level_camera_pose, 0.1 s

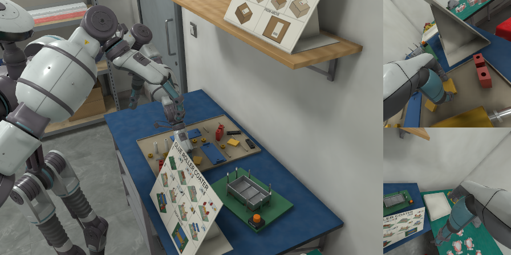R -126 473 809, 0 100 1, 93 0 -38, 119, tips 21 -14 152, 30 130 154, 6 130 155. L -101 1082 1304, 1 100 -1, -45 1 89, 23, tips 21 -27 153, 22 -87 154, 9 -54 93. Base. Camera 1118, -3 56 83, 100 6 0
R469618452500600501593500462119t500500500i500500500m500500500 L475771576501600499455501589023t500500500i500500500m500500500 B500500500

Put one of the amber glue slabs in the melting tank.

L475771576500600500455500589014t500492500i500505501m499500500
